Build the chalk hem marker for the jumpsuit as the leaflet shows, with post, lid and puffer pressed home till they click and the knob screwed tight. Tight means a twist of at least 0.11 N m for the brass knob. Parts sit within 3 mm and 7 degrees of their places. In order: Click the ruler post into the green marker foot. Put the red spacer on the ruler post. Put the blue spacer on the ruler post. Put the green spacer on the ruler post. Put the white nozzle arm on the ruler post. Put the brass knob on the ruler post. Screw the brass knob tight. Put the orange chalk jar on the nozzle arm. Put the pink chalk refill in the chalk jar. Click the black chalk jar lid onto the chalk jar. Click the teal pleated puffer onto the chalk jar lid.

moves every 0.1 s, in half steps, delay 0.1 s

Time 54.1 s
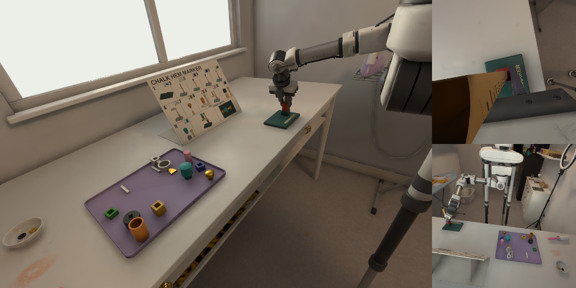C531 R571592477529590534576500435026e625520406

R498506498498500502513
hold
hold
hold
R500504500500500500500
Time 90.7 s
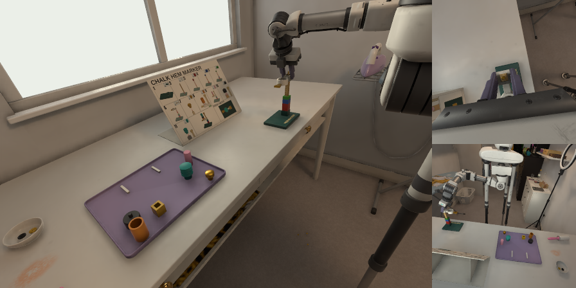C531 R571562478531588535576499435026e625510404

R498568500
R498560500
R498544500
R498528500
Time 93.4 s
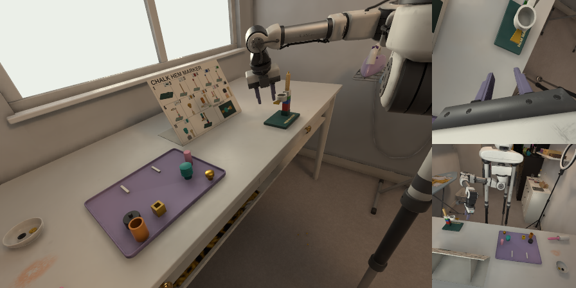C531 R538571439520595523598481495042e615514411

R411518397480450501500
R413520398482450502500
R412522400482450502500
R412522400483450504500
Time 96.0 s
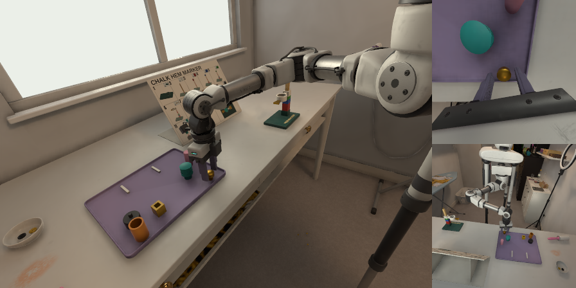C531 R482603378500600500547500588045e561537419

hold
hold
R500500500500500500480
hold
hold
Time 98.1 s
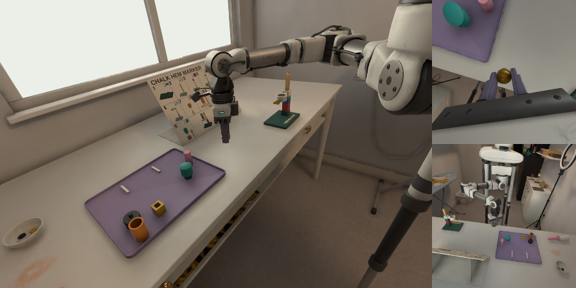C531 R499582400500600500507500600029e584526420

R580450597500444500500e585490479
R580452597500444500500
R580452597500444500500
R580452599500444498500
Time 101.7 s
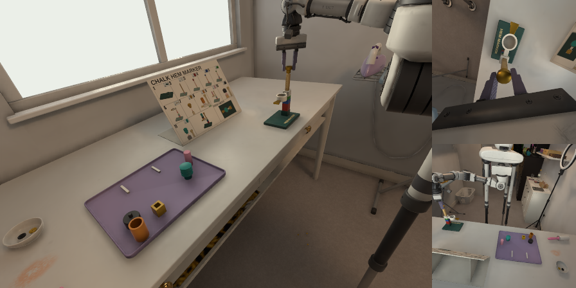C531 R571553477500600500402500518029e622511406

R500508502500590502500
R500508502502614502500
R500508502502620500500
R500508502500620500500
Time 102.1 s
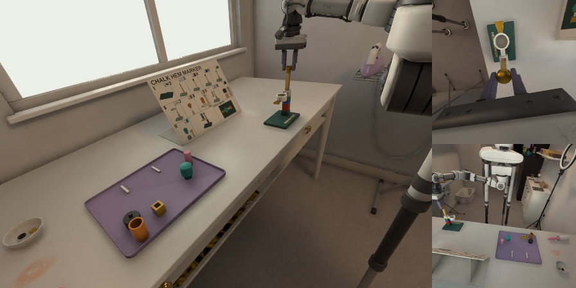C531 R571553477500600500424500565029e623510406

R499508504500620500500
R499508504500622502500
R499508504502622502500
R501508504502620500500
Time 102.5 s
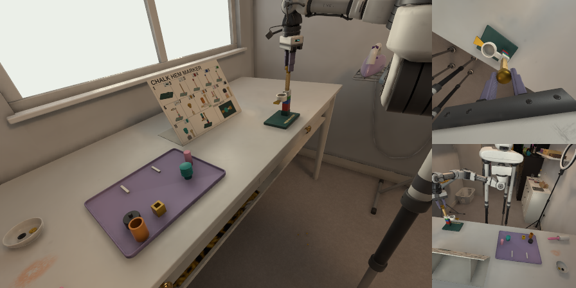C531 R571553477500600500500500600029e622508405

R501508504500620500500
R501508504500620500500
R501508504500622500500
R501508504500622500500
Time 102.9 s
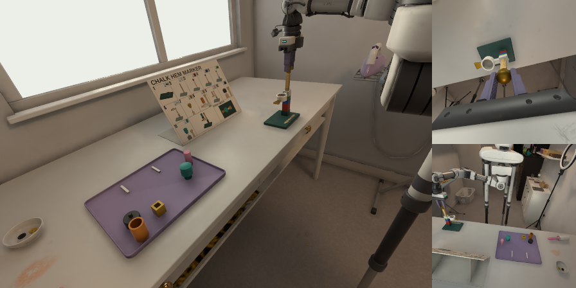C531 R571553477500600500575500566029e622506405

R503508504500620500500
R503508504502620500500
R504508503500622500500
R504508503500622500500
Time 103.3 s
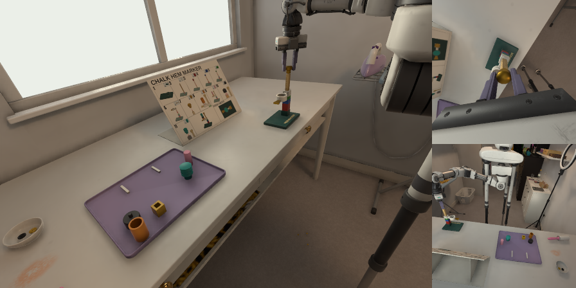C531 R571553477500600500599500486029e622503404

R504508503500620500500
R504508503500620500500
R504506503500622500500e499488496
R504506501500622500500
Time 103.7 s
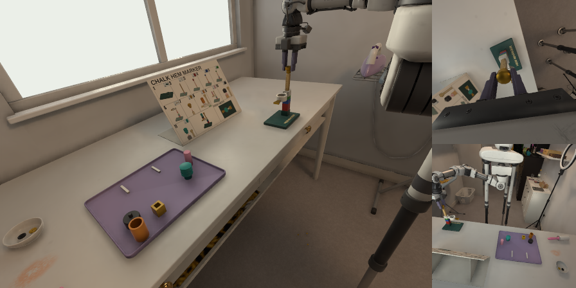C531 R571553477500600500555500416029e622499403

R504506501500620500500
R504506501500620500500
R502506500500614500500
R502506500500574500500
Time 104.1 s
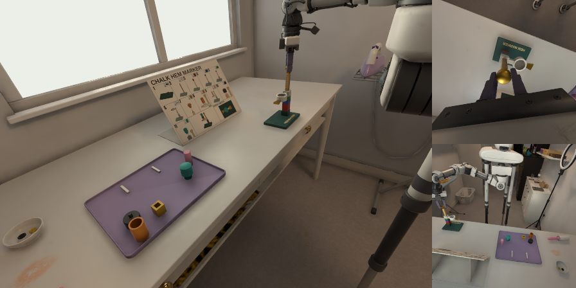C531 R571553477500600500472500404029e621495402

R502506500500530500500
hold
hold
R502506500500500500511
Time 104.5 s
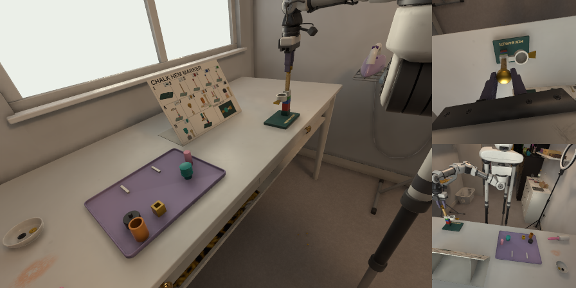C531 R571553477500600500443500418029e620493401

hold
hold
hold
R500502500
hold
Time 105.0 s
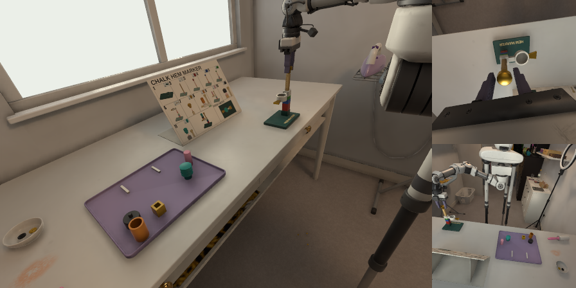C531 R571554477500600500443500418040e620493401

R500500500500492500500
R500500500500452500500
R500500500500406498500
R500500502500382498500
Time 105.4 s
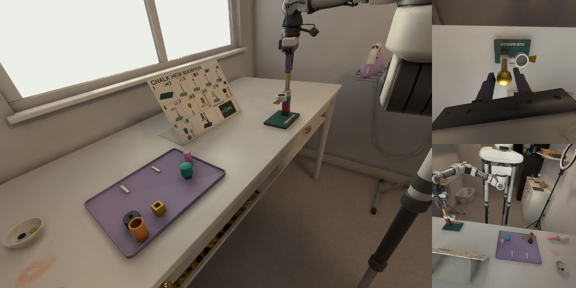C531 R571554477500600500463500407040e620494401

R500500502500378500500
R500500502500378500500
R502500500500376498500
R502500500500376498500
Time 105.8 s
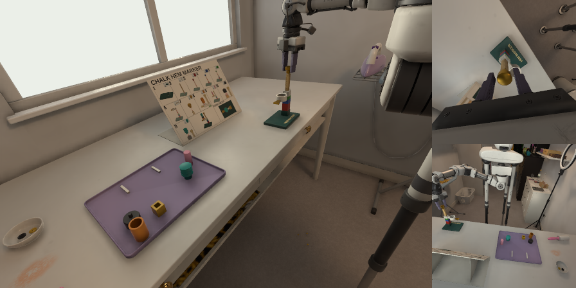C531 R571554477500600500548500412040e621498403

R500500500500376500500
R500502500500378500500
R500500500500378500500
R500502500500378498500
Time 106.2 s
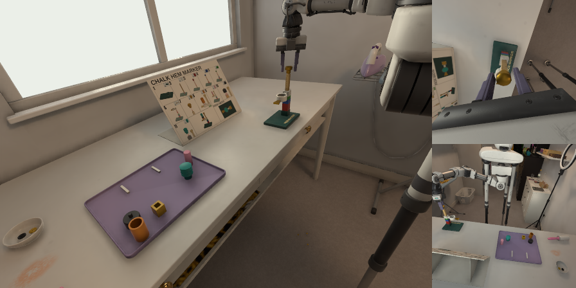C531 R571554477500600500598500482040e622502404

R500500500500376498500
R500500500500376500500
R500500500500378500500
R500500500500378500500
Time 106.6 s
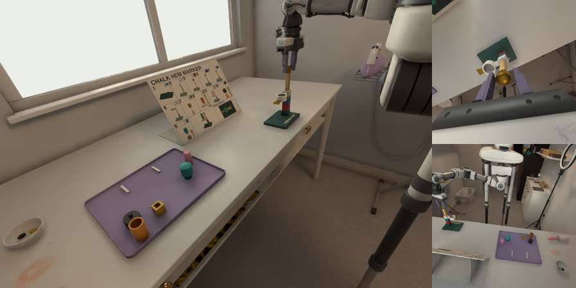C531 R571554477500600500576500565040e623505404

R500500500500376500500
R500500500500376500500
R500500500500378498500
R500500500500378498500
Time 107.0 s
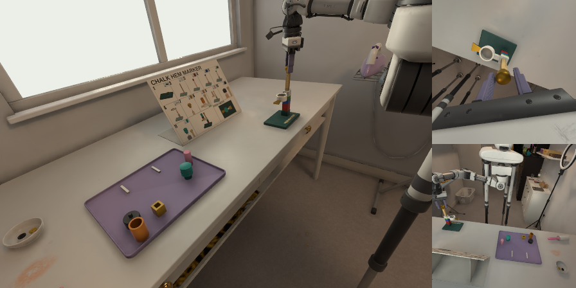C531 R571554477500600500498500600040e623508405

R498500500500376500500
R498502500500376500500
R500502500500376500500
R500500500500378498500
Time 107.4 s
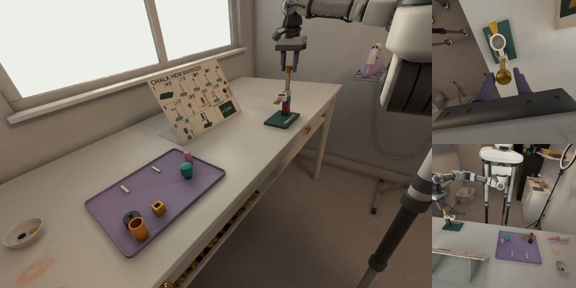C531 R571554477500600500421500561040e623510405

R500498500500378498500
R500500500500376500500
R500502500500384500485
R500502500500426500500
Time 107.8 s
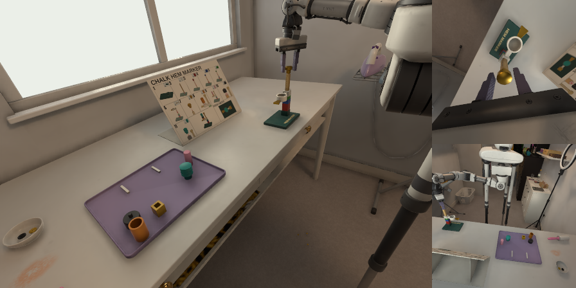C531 R571554477500600500402500478040e623512406

hold
hold
R500498500500500498500
hold
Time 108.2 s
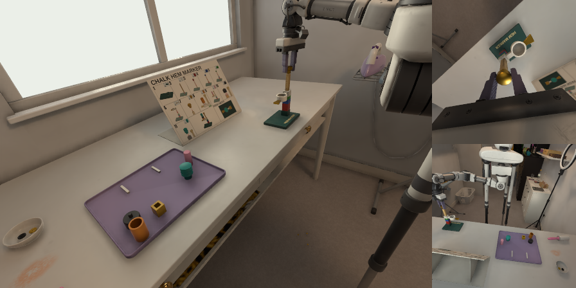C531 R571554477500600500410500457029e623513406

R502498500500500500500
R502500500500500500495
hold
hold
R502500500500550500500
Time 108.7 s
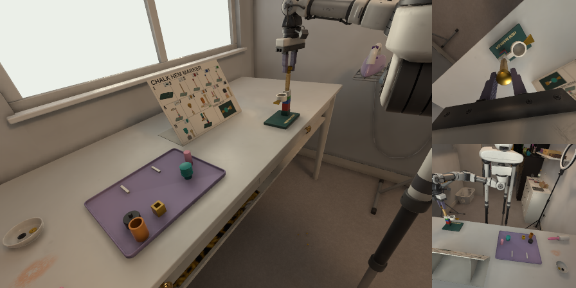C531 R571554477500600500410500457029e623513406

R502500500500598500500
R502500500500622500500
R502500500500624500500
R502500500500624500500e500498500
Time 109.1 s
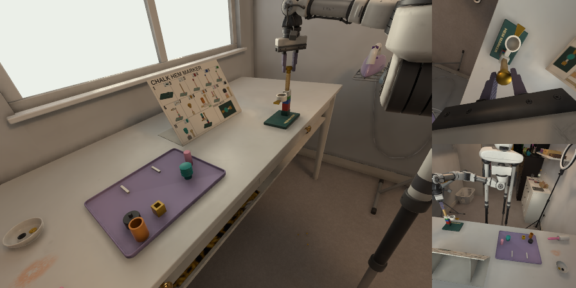C531 R571554477500600500401500511029e623511406

R500500502500624500500
R500500502500624502500
R500500500502624502500
R502500502502624500500
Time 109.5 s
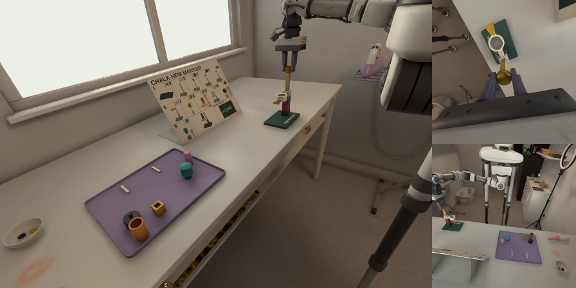C531 R571554477500600499445501584029e623511406

R500500502502624500500
R500500502502624500500
R500500502502624500500
R502500502502624500500
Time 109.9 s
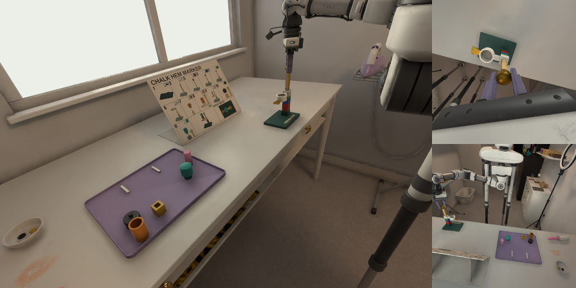C531 R571554477500600500531500595029e623508405

R502500502502624500500
R502500502502624500500
R502500502502622500500
R502500502502622500500
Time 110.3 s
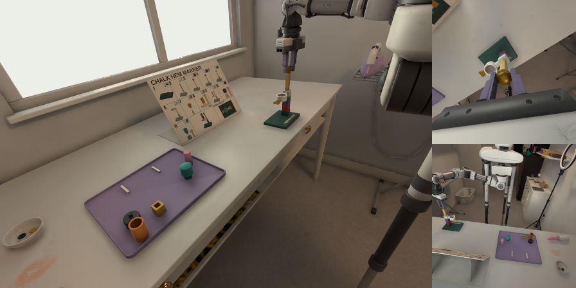C531 R571554477500600500593500536029e623505404

R502500502500624500500
R502500502500624500500
R502500502500624500500
R502500502502624500500
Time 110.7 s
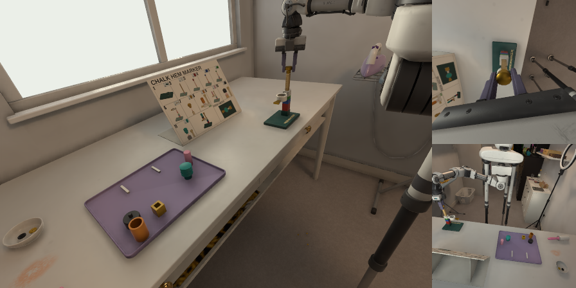C531 R571554477500600500587500451029e622502404

R502500502502624500500
R502500502500622500500
R502500502500622500500
R502500502502624500500
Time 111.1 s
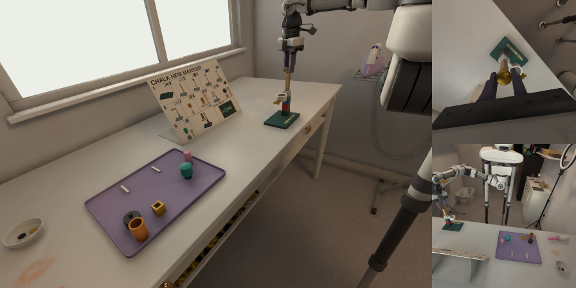C531 R571554477500600500517500401029e621498403

R502500502502616500500e497484496
R502500502502574500500
R502500502502530500500
hold
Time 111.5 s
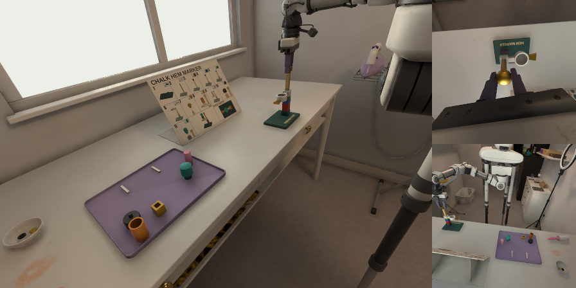C531 R571554477500600500445500417029e620495402

hold
R502500502500498500511
hold
hold
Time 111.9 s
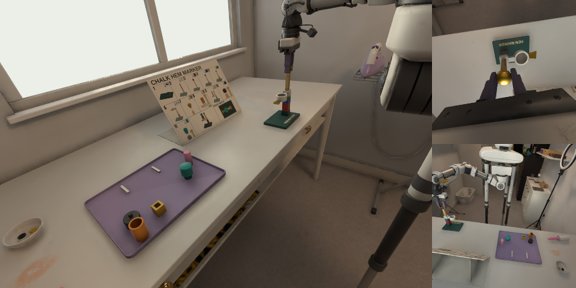C531 R571554477500600499442499418029e620494402

hold
hold
hold
R500500500500492500500
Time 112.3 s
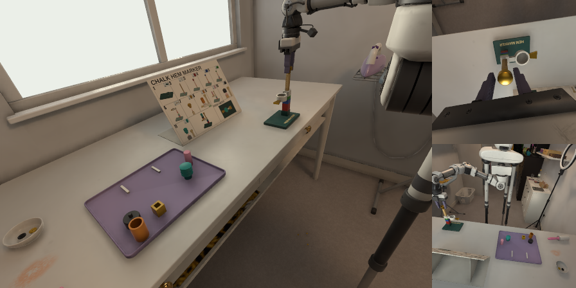C531 R571554477500600500443500418040e620494402

R500500500500450500500
R500500500500406500500
R500500498500382500500
R500500498500378500500
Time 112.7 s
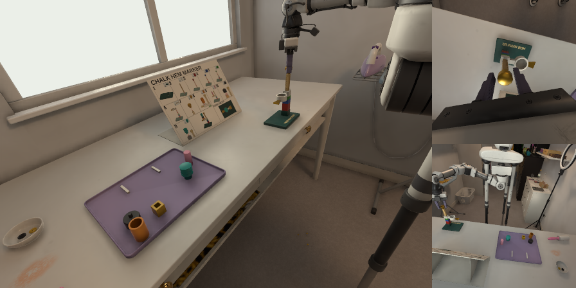C531 R571554477500600500484500401040e621496402

R500500500500376500500
R500500500500376498500
R500500500502376498500
R500500500500376500500
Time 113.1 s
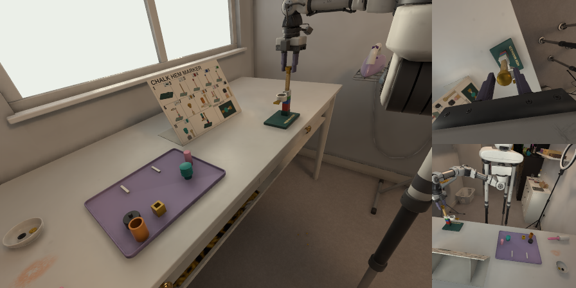C531 R571554477500600500567500425040e622500403

R500500500500378500500
R500502500500378500500
R500500500500376500500
R500500500500376500500
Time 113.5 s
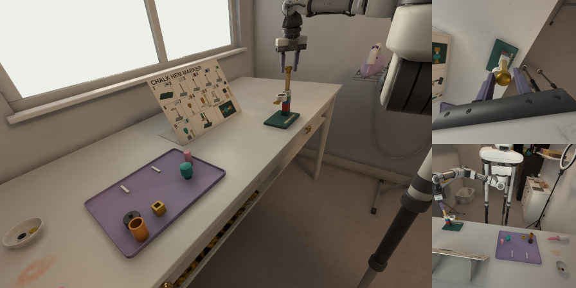C531 R571554477500600500600500504040e623504404

R500500500500376498500
R500500500500376498500
R500500500500376500500
R500500500500378500500
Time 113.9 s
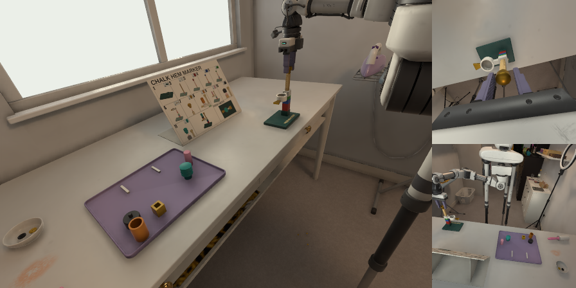C531 R571554477500600500559500581040e623506405

R500500500500378500500
R500500500500376500500
R500500500500376500500
R500500500500376500500
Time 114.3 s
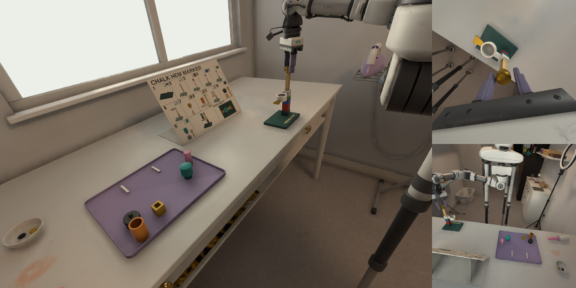C531 R571554477500600500475500597040e623509405

R500500500500376498500
R500500500500378498500
R498500500500378500500
R498500500500376500500
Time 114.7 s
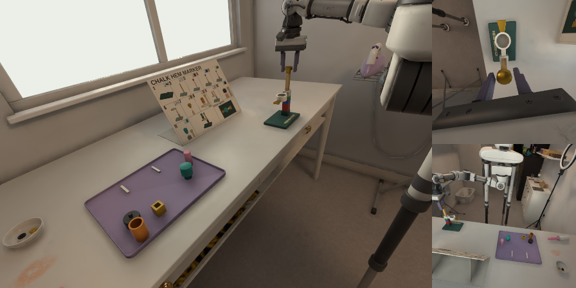C531 R571554477500600500409500542040e623511405

R500502500500376500500
R500502500500384498485
R500500500500426498500
hold
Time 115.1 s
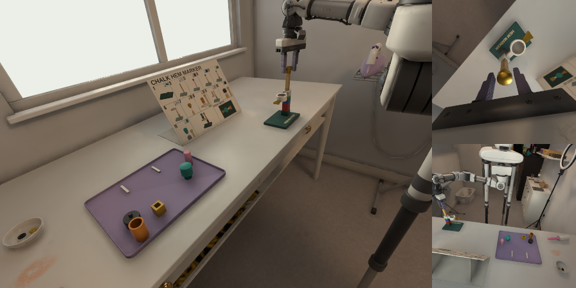C531 R571554477500600500408500461040e623513406

R500500500500496500500
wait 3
R502500500500500500495
hold
hold
R502500502500550500500
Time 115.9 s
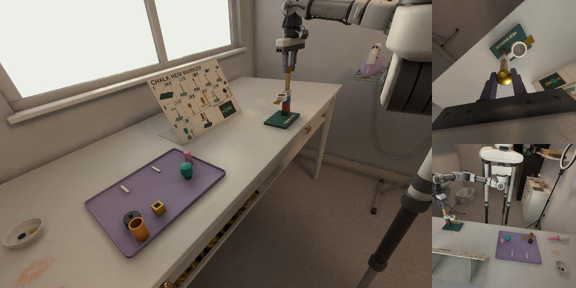C531 R571554477500600500410500456029e623513406

R502500502500598500500
R502500500500622500500
R502500500500624502500e502500498
R502500502500626502500
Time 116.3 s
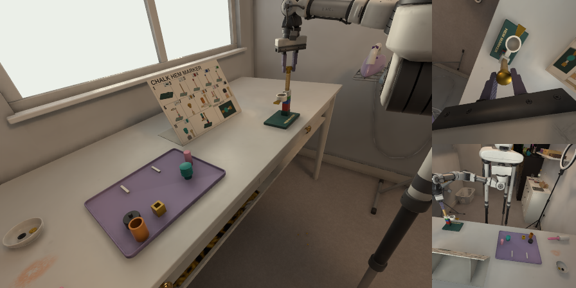C531 R571554477500600500400500509029e623512406

R502500502500626500500
R502500502502626500500
R500500502502626500500
R500500502502624500500
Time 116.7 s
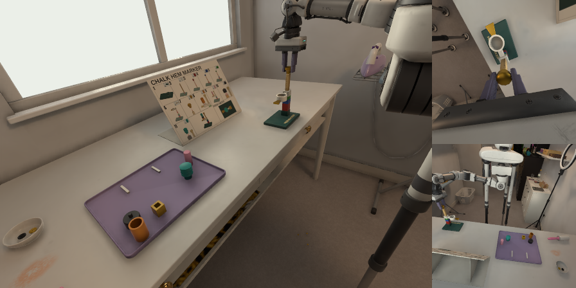C531 R571554477500600499445501583029e623511406

R502500502502624500500
R502500502502626500500
R502500502502626500500
R502500502502626500500
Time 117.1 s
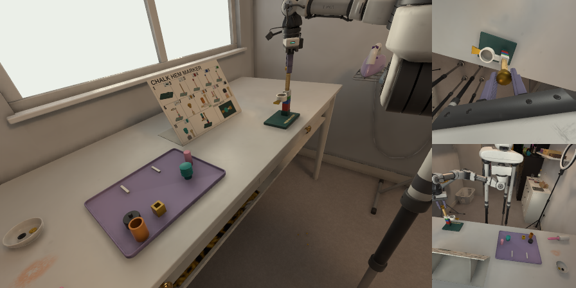C531 R571554477500600499530501596029e623508405

R502500502502626500500
R502500502502624500500
R502500502502624500500
R502500502502626500500
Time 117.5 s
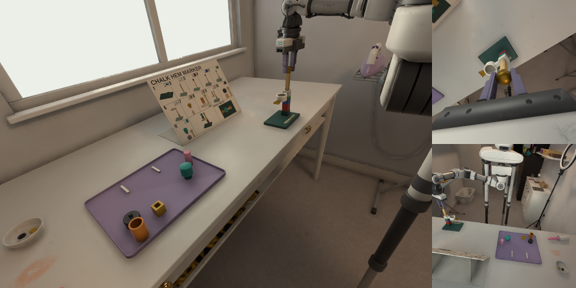C531 R571554477500600499593500537029e623506404

R502500502500626500500
R502500502500626500500
R502500502500626500500
R502500502500626500500e498490498
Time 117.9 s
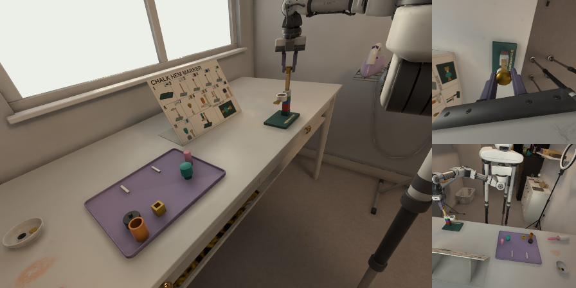C531 R571555477500600500587500451029e622502404

R502500502500624500500
R502500502500624500500
R502500502502626500500
R502500502502626500500
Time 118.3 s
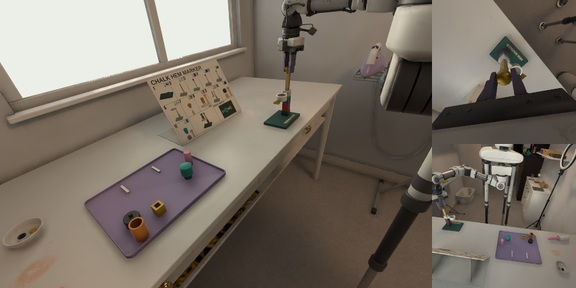C531 R571555477500600500518500402029e622499403

R502500502500618500500
R502500502500576500500
hold
R502500502502506500500
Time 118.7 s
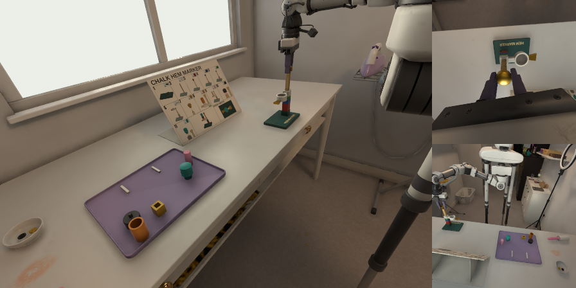C531 R571555477500600499445500416029e620495402

hold
hold
R502500502500502500511
hold
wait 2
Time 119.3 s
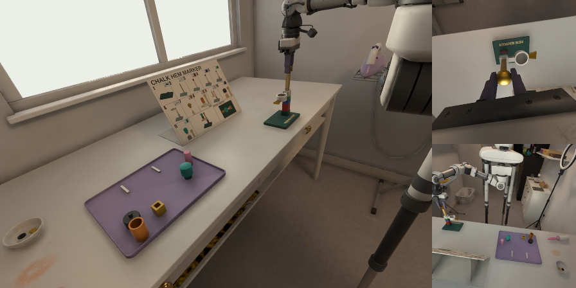C531 R571555477500600499443500418029e620495402

hold
hold
R500500500500492500500
R500500500500450500500
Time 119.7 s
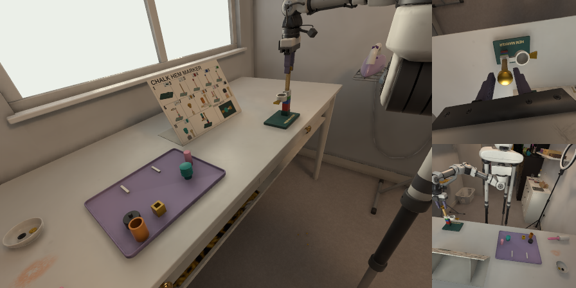C531 R571555477500600500443500418040e620495402

R500500500500406500500
R500500500500382500500
R500500500500378500500
R500500500500376500500
